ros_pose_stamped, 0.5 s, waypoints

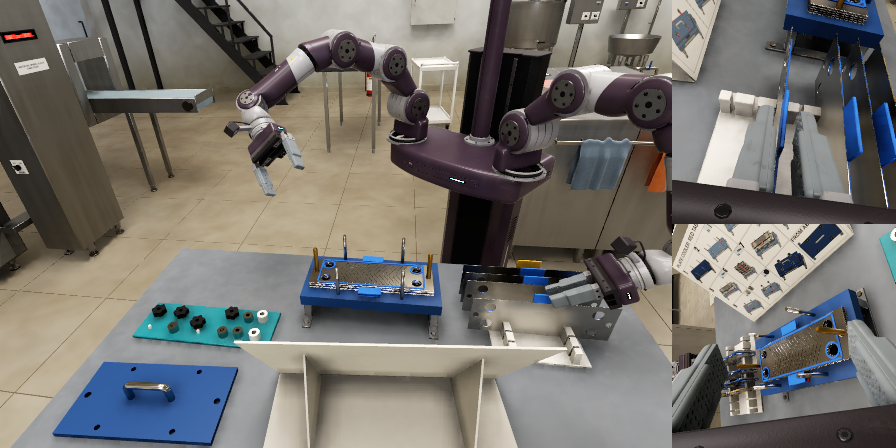R 595 -100 298, 21 81 -54, 46 -57 -68, 93. L 321 425 118, 56 -66 -50, -76 -65 1, 17. Base. Camera 1003 587 651, -54 -66 -52, -76 65 -4
right_pose: {position: {x: 0.5946, y: -0.1004, z: 0.2977}, orientation: {x: -0.862, y: -0.164, z: -0.205, w: 0.433}}
right_gripper: {position: 0.0935}
left_pose: {position: {x: 0.3214, y: 0.4248, z: 0.1177}, orientation: {x: 0.787, y: -0.360, z: 0.452, w: 0.214}}
left_gripper: {position: 0.0174}
base: {forward: 0.0000, left: 0.0000, turn_left: 0.000}

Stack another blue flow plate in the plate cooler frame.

right_pose: {position: {x: 0.5947, y: -0.1003, z: 0.2977}, orientation: {x: -0.862, y: -0.164, z: -0.205, w: 0.433}}
right_gripper: {position: 0.0940}
left_pose: {position: {x: 0.3216, y: 0.4247, z: 0.1200}, orientation: {x: 0.786, y: -0.361, z: 0.454, w: 0.214}}
left_gripper: {position: 0.0004}
base: {forward: 0.0000, left: 0.0001, turn_left: 0.000}
